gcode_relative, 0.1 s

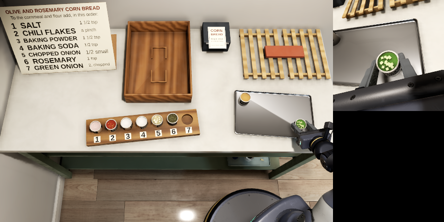R 346 -295 42, 72 -33 -61, -42 -91 0, 44. Base. Camera 319 375 1202, 31 -21 -93, -57 -82 0

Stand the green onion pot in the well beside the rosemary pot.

G91 G1 X2.4 Y2.9 Z9.9 A0.0 B0.1 C0.5 S33.6
